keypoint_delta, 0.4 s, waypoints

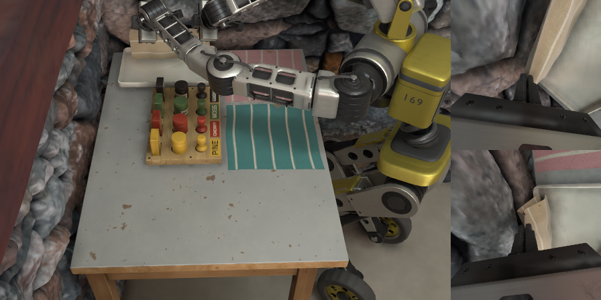R -78 885 1315, -26 70 66, 2 69 -73, 2. L -256 886 1310, -31 70 65, 2 68 -73, 3. Base. Camera 1004, 0 74 68, 100 0 0

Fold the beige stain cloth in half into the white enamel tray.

R501513486500517482500508487 L498513485505514481505511491
